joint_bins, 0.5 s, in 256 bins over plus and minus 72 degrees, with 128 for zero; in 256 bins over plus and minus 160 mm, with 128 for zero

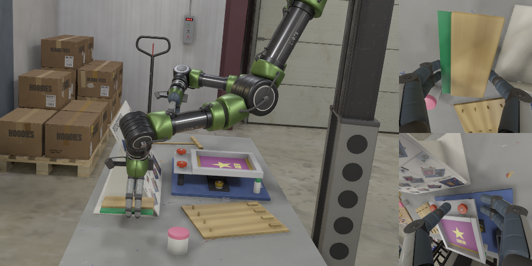R joints 9 9 84 65 -98 86, 522 -130 167, 4 42 -91, 2 -91 -42, 54, tips 0 -36 145, 12 35 147, -12 35 146. L joints 35 20 62 36 -99 65, 505 437 78, 1 0 -100, 16 -99 0, 80, tips 0 48 145, 12 -49 147, -12 -49 147. Torso joints 835. Base. Camera 225 1589 587, 10 -96 -24, -99 -13 8

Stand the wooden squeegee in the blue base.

122 114 129 170 137 124 109 128 128 128 128 128 128 128 128 128 128 121 162 137 112 154 133 128 128 128 128 128 128 128 128 128 128 128 128 128
